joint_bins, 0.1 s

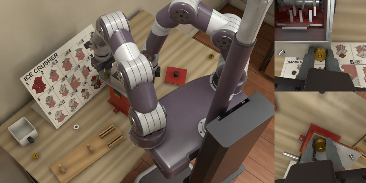R joints -37 20 34 110 1 16 165, 309 -1 174, -1 0 -100, -78 62 0, 24. L joints -9 35 25 89 -1 31 -166, 472 127 173, 0 0 -100, -9 100 0, 24. Torso joints 831. Base. Camera -363 520 1364, 47 -32 -83, -57 -82 0

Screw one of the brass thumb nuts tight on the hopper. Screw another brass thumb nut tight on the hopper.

128 128 128 128 128 128 128 1 128 128 128 128 128 128 128 1 128 128 128 128
